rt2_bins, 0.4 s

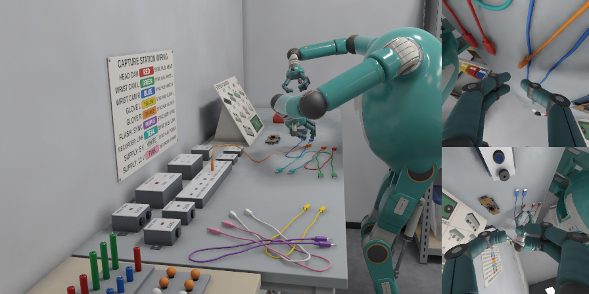R 415 -309 1002, -12 74 -67, -97 7 25, 25, tips 0 -22 129, 12 20 130, -12 21 130. L 338 -36 852, -41 -62 -67, 91 -21 -36, 16, tips 0 17 146, 12 -16 147, -12 -16 147. Base. Camera 189 1883 1275, 26 -94 -24, -97 -26 -3

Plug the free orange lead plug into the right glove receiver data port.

0 128 128 128 128 128 128 203 128 128 128 128 128 128 128 128 128 123 119 110 128 128 131 222 128 128 128 128 128 128 128 128 128 128 128 128
